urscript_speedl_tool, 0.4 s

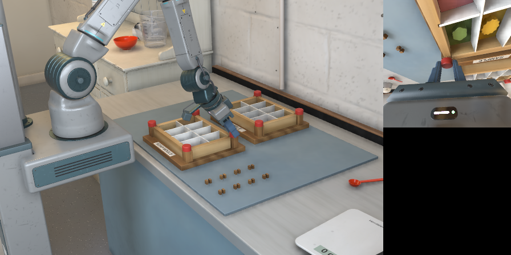R 94 661 1500, 48 85 19, -35 -1 94, 26. Base. Camera 742, -2 39 92, 100 5 0

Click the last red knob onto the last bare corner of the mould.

speedl(in_tool([-0.003, 0.000, -0.012, 0.00, 0.00, 0.00]), a=5)
rq_move(217)
set_base([0.000, 0.000, 0.000])
